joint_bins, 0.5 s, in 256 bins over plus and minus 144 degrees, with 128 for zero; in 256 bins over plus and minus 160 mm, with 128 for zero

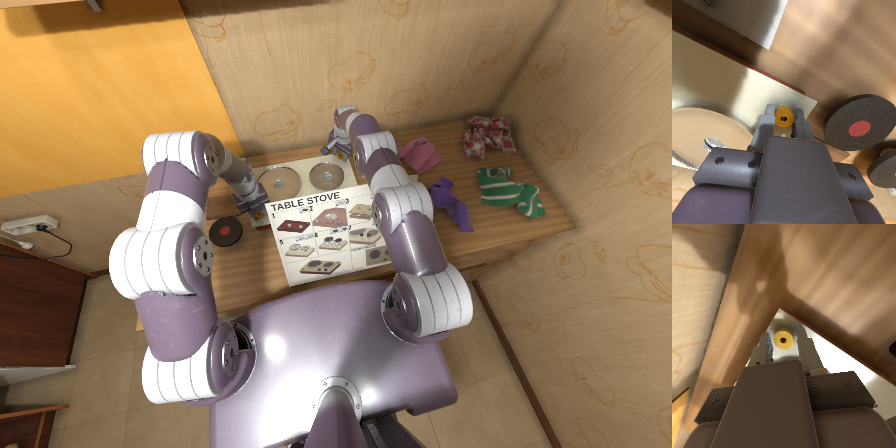R joints 1 80 5 34 0 46 48, 689 -200 77, 25 -1 -97, -73 -66 -18, 37. L joints -7 46 29 76 0 29 -157, 501 133 70, 0 0 -100, -28 96 0, 27. Torso joints 770. Base. Camera 8 -15 827, 46 -11 -88, -23 -97 0

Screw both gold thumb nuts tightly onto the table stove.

128 128 129 128 129 127 86 99 128 128 128 128 128 128 128 43 128 128 128 128
